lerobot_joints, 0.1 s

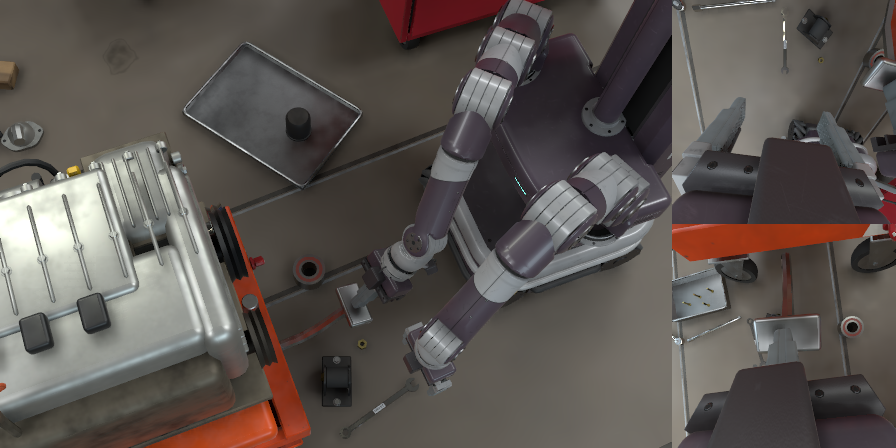R joints -44 60 -7 89 114 -21 -82, 526 161 364, 56 7 -83, 11 -99 -1, 0. L joints 21 35 11 92 6 44 -21, 468 332 416, 1 -7 -100, 8 -99 7, 94. Torso joints 173. Camera 774 624 1923, -15 -37 -91, -94 34 2
{"right_j1.pos": -44.2, "right_j2.pos": 60.0, "right_j3.pos": -6.7, "right_j4.pos": 89.3, "right_j5.pos": 113.7, "right_j6.pos": -21.5, "right_j7.pos": -82.2, "right_grip.pos": 0, "left_j1.pos": 21.4, "left_j2.pos": 34.7, "left_j3.pos": 10.7, "left_j4.pos": 91.9, "left_j5.pos": 5.7, "left_j6.pos": 44.1, "left_j7.pos": -21.2, "left_grip.pos": 100, "t1.pos": 173.2}

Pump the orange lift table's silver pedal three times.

{"right_j1.pos": -44.7, "right_j2.pos": 64.5, "right_j3.pos": -4.2, "right_j4.pos": 87.5, "right_j5.pos": 110.5, "right_j6.pos": -18.6, "right_j7.pos": -78.1, "right_grip.pos": 0, "left_j1.pos": 21.4, "left_j2.pos": 34.9, "left_j3.pos": 10.6, "left_j4.pos": 91.7, "left_j5.pos": 5.7, "left_j6.pos": 44.3, "left_j7.pos": -21.2, "left_grip.pos": 100, "t1.pos": 172.4}
